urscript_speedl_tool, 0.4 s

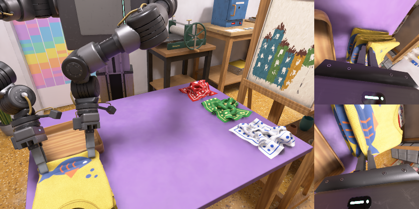R -323 448 386, 36 81 -47, 29 -57 -77, 7. L -207 448 444, 11 79 -60, 47 -57 -67, 7. Base. Camera 1335, 0 52 85, 100 0 0

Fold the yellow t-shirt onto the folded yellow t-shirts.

speedl(in_tool([0.003, -0.010, -0.017, 0.02, 0.02, 0.00]), a=5) # right
rq_move(242) # right
speedl(in_tool([0.003, -0.008, -0.022, 0.02, -0.01, -0.01]), a=5) # left
rq_move(240) # left
set_base([0.000, 0.000, 0.000])
